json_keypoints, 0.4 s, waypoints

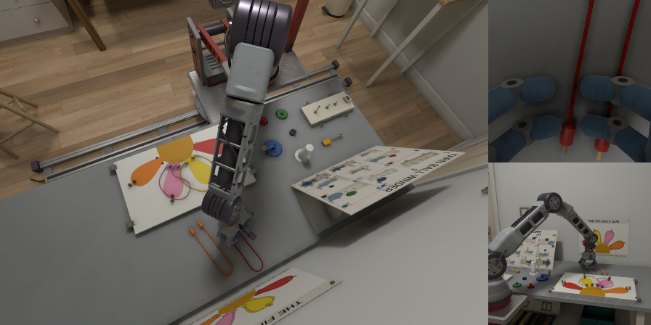R 872 -358 13, 24 12 -96, 45 -90 0, 19, tips 18 -18 130, 18 16 130, -18 16 130, -18 -17 130. Base. Camera 891 -418 790, -27 22 -94, 42 90 9
{"arm": {"points": [843.7, -372.1, 128.6, 863.8, -340.8, 12.9, 881.1, -375.5, 13.0], "thumb": [18.4, -18.4, 130.3], "index": [18.4, 16.4, 130.1], "middle": [-18.4, 16.5, 130.0], "ring": [-18.4, -16.8, 130.1]}, "base": [0.0, 0.0, 0.000]}

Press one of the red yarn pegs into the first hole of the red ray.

{"arm": {"points": [843.8, -372.3, 119.6, 864.2, -341.5, 3.9, 881.0, -375.3, 4.0], "thumb": [18.4, -17.4, 130.3], "index": [18.4, 16.4, 131.2], "middle": [-18.4, 16.5, 131.0], "ring": [-18.4, -16.8, 131.1]}}
